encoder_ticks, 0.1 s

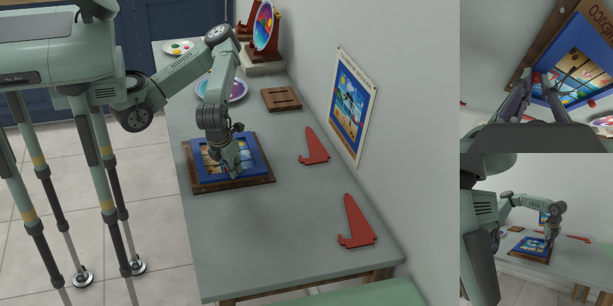R joints -21 114 78 132 75 97 -145, 504 -218 57, 27 17 -95, -55 84 -1, 16. Torso joints 590. Base. Camera 284 -1191 959, 16 75 -64, 98 -22 0
1806,3345,2934,3551,2903,3157,400,16,590,0,0,2048

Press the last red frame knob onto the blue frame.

1806,3338,2949,3556,2913,3148,399,0,590,0,0,2048
